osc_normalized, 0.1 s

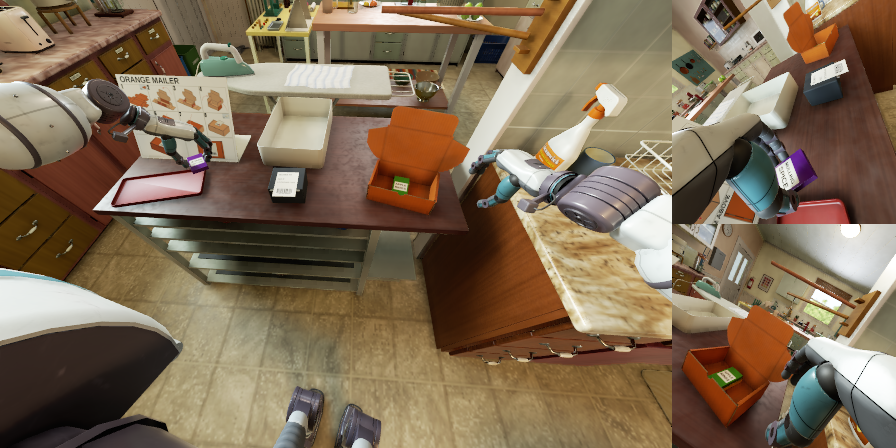R 708 -214 191, 33 21 -92, 87 31 38, 74, tips 22 10 153, 29 106 155, 6 105 155. L 629 685 114, 5 6 -100, -76 65 0, 48, tips 22 -22 153, 30 -91 154, 5 -90 155. Base. Head 18 55. Camera 178 22 625, 55 18 -82, 31 -95 0

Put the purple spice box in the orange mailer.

[0.000, 0.000, 0.000, 0.000, 0.000, 0.000, -0.26, 0.000, 0.000, 0.000, 0.000, 0.000, 0.000, 0.000, 0.000, 0.000, 0.035, -0.134, 0.034, -0.002, -0.008, -0.021, 0.44, 0.000, 0.000, 0.000, 0.000, 0.000, 0.000, 0.000, 0.000, 0.000, 0.000, 0.000, 0.000, 0.000, 0.000]
